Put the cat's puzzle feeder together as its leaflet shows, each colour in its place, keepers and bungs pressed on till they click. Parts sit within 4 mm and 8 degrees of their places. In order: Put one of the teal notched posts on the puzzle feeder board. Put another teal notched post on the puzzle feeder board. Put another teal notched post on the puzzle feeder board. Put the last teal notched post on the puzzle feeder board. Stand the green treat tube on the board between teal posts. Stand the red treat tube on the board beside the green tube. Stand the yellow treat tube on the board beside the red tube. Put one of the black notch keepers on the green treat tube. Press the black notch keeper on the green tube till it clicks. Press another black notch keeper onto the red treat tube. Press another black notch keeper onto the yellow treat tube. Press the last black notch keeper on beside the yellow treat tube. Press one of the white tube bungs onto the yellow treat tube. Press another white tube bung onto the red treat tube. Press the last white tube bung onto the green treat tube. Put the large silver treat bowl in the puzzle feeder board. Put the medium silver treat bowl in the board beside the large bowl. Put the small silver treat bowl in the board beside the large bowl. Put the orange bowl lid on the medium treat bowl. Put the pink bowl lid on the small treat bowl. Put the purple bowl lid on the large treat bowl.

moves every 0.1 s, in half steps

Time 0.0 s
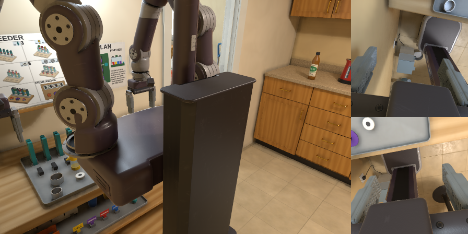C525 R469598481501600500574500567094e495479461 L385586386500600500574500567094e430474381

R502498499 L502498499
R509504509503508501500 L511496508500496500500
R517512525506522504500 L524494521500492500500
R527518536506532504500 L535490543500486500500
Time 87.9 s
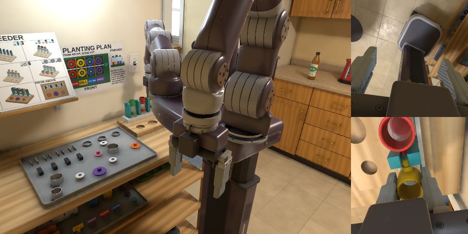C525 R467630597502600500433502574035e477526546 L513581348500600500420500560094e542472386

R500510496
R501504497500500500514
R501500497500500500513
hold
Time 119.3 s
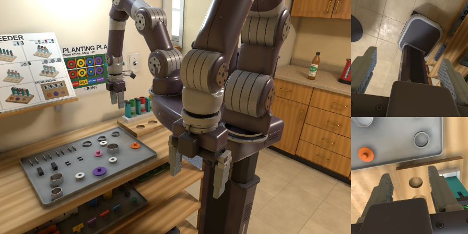C525 R431614526500600501432499574054e453493509 L513581348500600500420500560094e542472386

R441498395496500502500
R441498395
R440498398
R439500396
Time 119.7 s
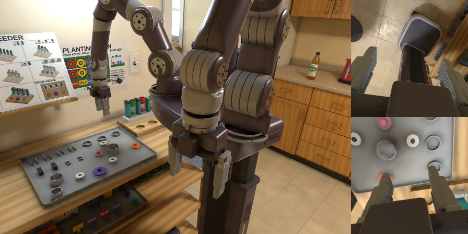C525 R418614505500600501432500574054e444493495 L513581348500600500420500560094e542472386

R437502397
R438506399
R437516404
R435532410
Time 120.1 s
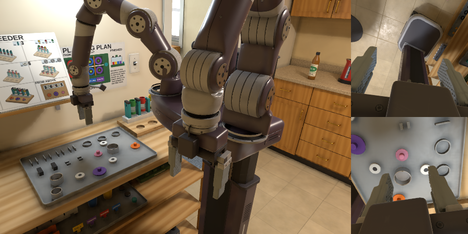C525 R405617485500600501432499574054e436496481 L513581348500600500420500560094e542472386

R432550418
R431564429
R434574439
R435580445
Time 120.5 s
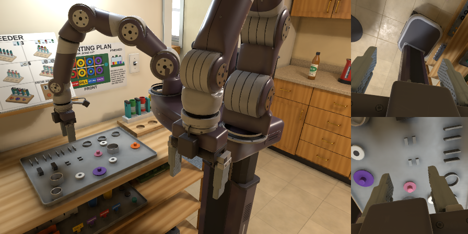C525 R393629472501600501432500574054e425510472 L513581348500600500420500560094e542472386

R436582447
R437578451
R451564460
R462548470
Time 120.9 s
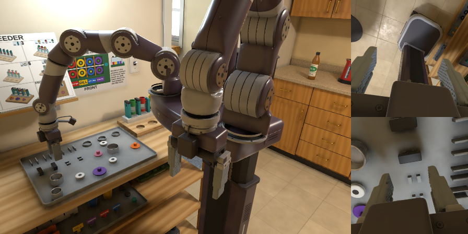C525 R379646461501600501432500574054e417529465 L513581348500600500420500560094e542472386

R480526483
hold
hold
hold
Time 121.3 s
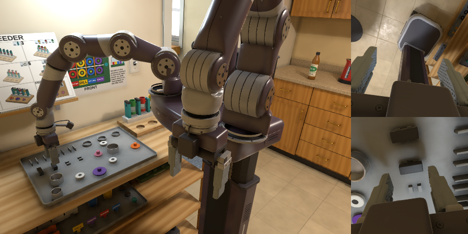C525 R377648460500600500432500574054e416533464 L513581348500600500420500560094e542472386

hold
hold
hold
hold
hold
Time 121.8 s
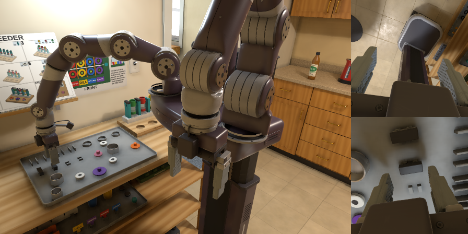C525 R377648460500600500432500574054e416533464 L513581348500600500420500560094e542472386

R504514503
R502530504500502500500
R502534504
R501528502
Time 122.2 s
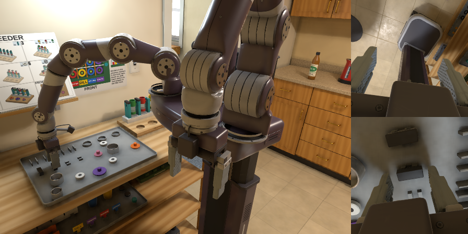C525 R377653460500600500433500574054e416538464 L513581348500600500420500560094e542472386

R503518501
R503506501
R503500501
hold
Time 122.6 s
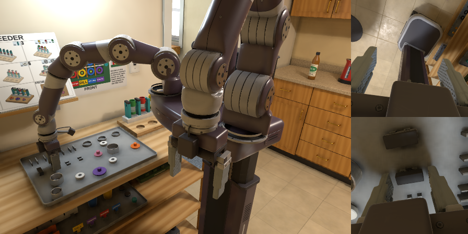C525 R377656461500600500433500574054e415541464 L513581348500600500420500560094e542472386

R502498499500500500460
R502498499500500500460
R502498499500500500460
R503498501500500500490
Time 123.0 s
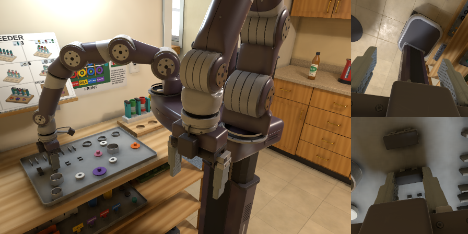C525 R377656461500600500433500574039e415541464 L513581348500600500420500560094e542472386

R503494501500500500490
R506478504500500500490
R513458509
R531440522
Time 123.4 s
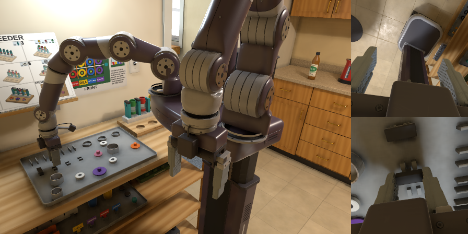C525 R379651462500600500433500574039e416536465 L513581348500600500420500560094e542472386

R550432538
R564426548
R568424551
R569422553
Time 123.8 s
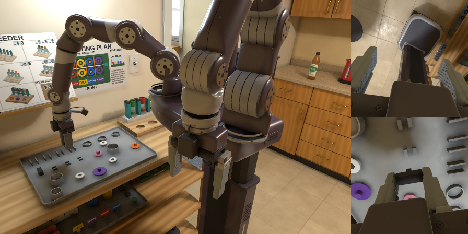C525 R392635472499600500433499574039e422518471 L513581348500600500420500560094e542472386

R568422556
R570430559
R571436565
R571450574
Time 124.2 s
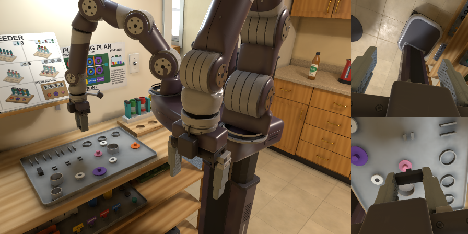C525 R405621485499600500433500574039e432501480 L513581348500600500420500560094e542472386

R571464583
R570478590
R567488594
R565496595
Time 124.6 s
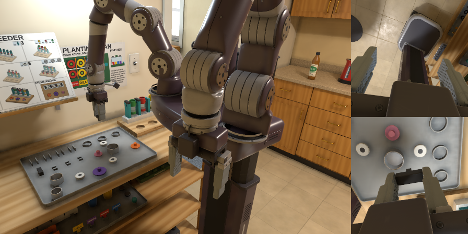C525 R419617503499600499433500574039e441495492 L513581348500600500420500560094e542472386

R564498598
R564500598
R566500597
R565498595504500498500
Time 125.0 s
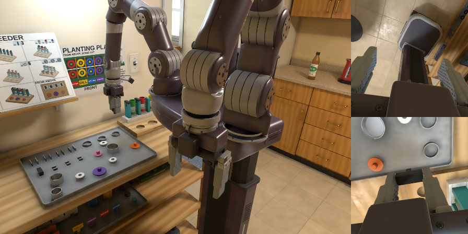C525 R432618523499600499433501574039e450495506 L513581348500600500420500560094e542472386

R565498595
R565498595
R563498596
R564498598
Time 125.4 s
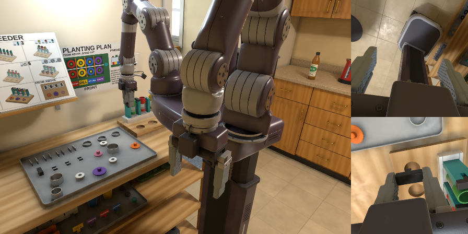C525 R445617543500600499433500574039e460496518 L513581348500600500420500560094e542472386

R564500598
R564500593
R563498596
R560498598
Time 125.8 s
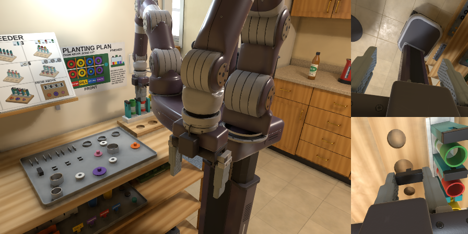C525 R458618564500600499433500574039e470501528 L513581348500600500420500560094e542472386

R550498600
R533498606
R512498606
R497500589
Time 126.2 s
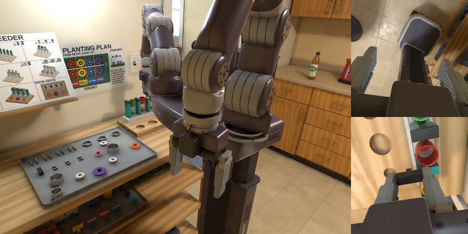C525 R463617585500600499433501574039e475509538 L513581348500600500420500560094e542472386

R491500563
R494498532
R498496510
hold
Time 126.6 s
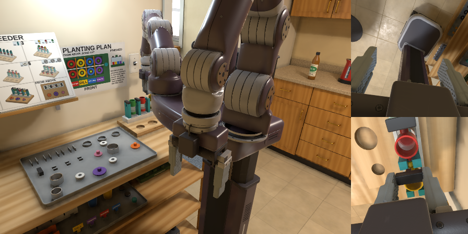C525 R462618592500600500433500574039e475515541 L513581348500600500420500560094e542472386

hold
hold
hold
R497500499
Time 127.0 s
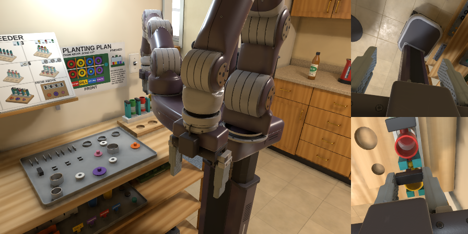C525 R462618592500600500433500574039e475515541 L513581348500600500420500560094e542472386

hold
R498498496
hold
hold
hold
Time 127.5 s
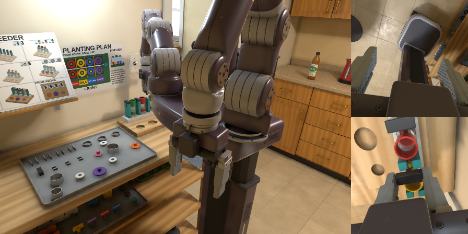C525 R461618592500600500433500574039e475515541 L513581348500600500420500560094e542472386

R499512498500498500500
R499524498
R499528498
R501524497
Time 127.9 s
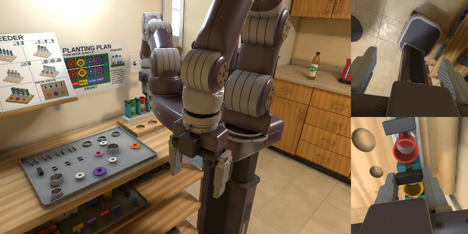C525 R461622592500600499432501574039e474518542 L513581348500600500420500560094e542472386

R501520497
R501514497
R501508497
hold
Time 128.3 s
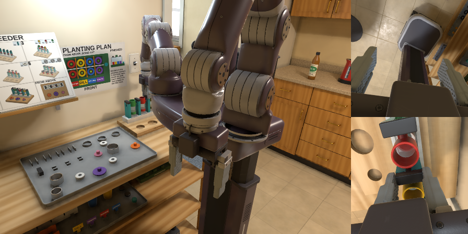C525 R461625592500600500432500574039e474520543 L513581348500600500420500560094e542472386

hold
hold
R501500497500498500514
R500494496500498500513
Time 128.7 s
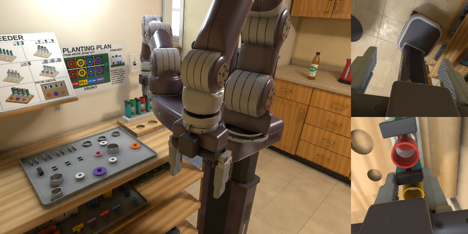C525 R461625592500600500432500573039e474521543 L513581348500600500420500560094e542472386

R497478490
R495458480
R485462447
R473474415
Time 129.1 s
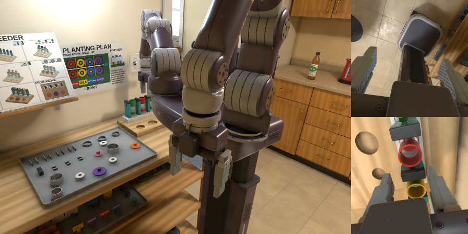C525 R460620587500600500432500573052e474513539 L513581348500600500420500560094e542472386

R464482397
R463482394500502500503
R463484394
R463484394
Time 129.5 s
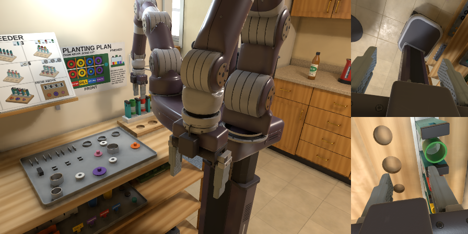C525 R452616566500600501432499574055e468502529 L513581348500600500420500560094e542472386

R460486393
R456488394
R451492397
R447494399e457480454 Le500502500
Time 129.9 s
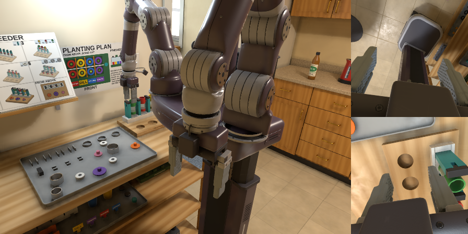C525 R445614547500600501432499574055e461495517 L513581348500600500420500560094e542472386

R441496400
R440498402
R439500405
R438498403
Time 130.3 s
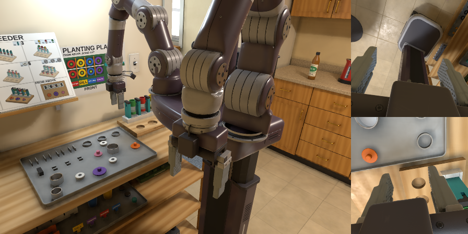C525 R431614524500600501432499574055e452492506 L513581348500600500420500560094e542472386

R437498404
R437498404496500502500
R437498404
R437498404
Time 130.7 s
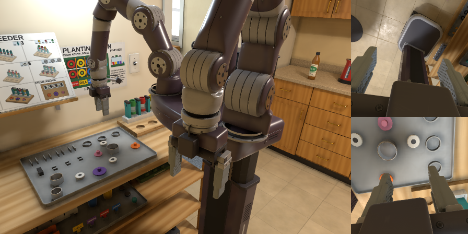C525 R418614504500600501432499574055e443493493 L513581348500600500420500560094e542472386

R437500404
R437502406
R438510408
R434520412
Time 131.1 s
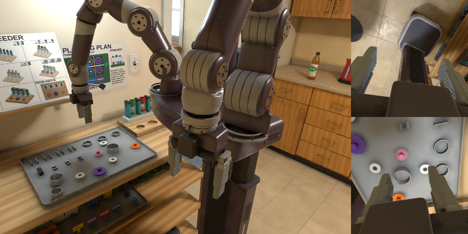C525 R405615485500600501432499574055e436496480 L513581348500600500420500560094e542472386

R433532419
R431544425
R430558432
R432564440
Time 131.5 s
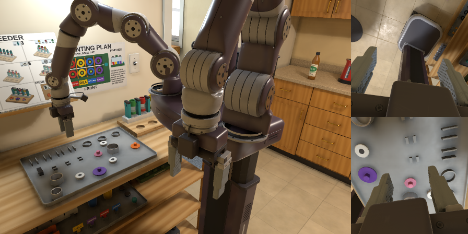C525 R390624469501600501432500574055e426507470 L513581348500600500420500560094e542472386

R434568444
R434570444
R435570445
R436568447
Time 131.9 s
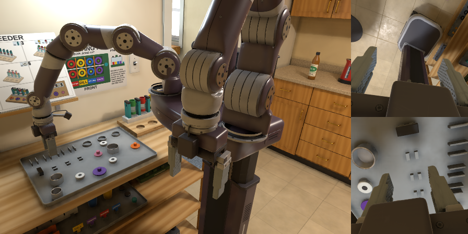C525 R376639458501600501432500574055e418527462 L513581348500600500420500560094e542472386

R449554456
R463540467
R479520481
hold
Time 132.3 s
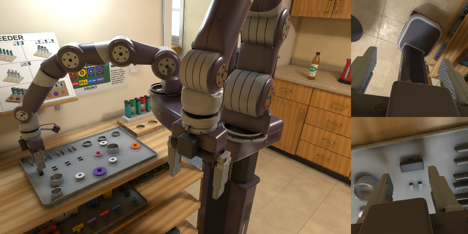C525 R368648451501600501432500574055e416541458 L513581348500600500420500560094e542472386

hold
R503498501498500501500
hold
hold
